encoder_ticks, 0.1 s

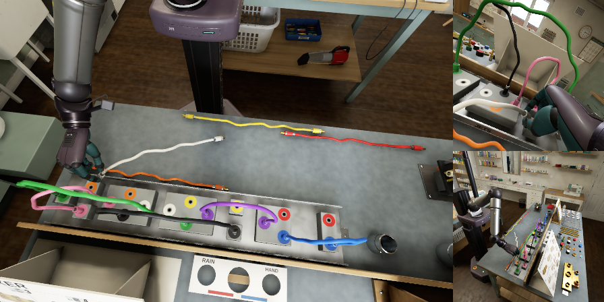R joints 4 60 -31 100 -48 -55 58, 620 -152 955, 32 21 -92, 95 -7 31, 2, tips 11 35 124, 16 60 125, 7 45 62, -10 44 55, -22 42 50. Torso joints 803. Base. Camera 751 219 1506, -41 -5 -91, -13 99 1
2090,2727,1695,3190,1498,1426,2706,2,11,35,124,16,60,125,7,45,62,-10,44,55,-22,42,50,803,0,0,2048

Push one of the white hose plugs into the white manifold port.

2105,2724,1742,3168,1469,1450,2860,0,18,52,119,19,43,119,7,45,62,-10,44,55,-22,42,50,803,0,0,2048
